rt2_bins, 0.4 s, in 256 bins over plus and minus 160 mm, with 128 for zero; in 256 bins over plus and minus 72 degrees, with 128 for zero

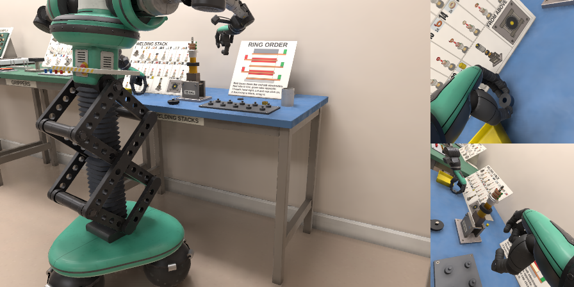R 400 -260 982, 21 37 -90, 45 78 43, 21, tips 16 22 106, 17 72 108, 7 43 74, -10 40 66, -21 39 59. L 412 279 767, 0 0 -100, -94 34 0, 23, tips 15 -23 124, 24 -61 125, 6 -61 125, -10 -41 58, -21 -41 52. Base. Camera -790 -1147 1049, 76 58 -30, 61 -79 -1

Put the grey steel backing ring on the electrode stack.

0 128 128 128 128 128 128 199 128 128 128 128 128 128 128 128 128 128 128 128 128 128 128 128 128 134 128 128 128 234 128 126 127 128 128 128 128 128 128 128 127 127 127 127 127 128 128 128
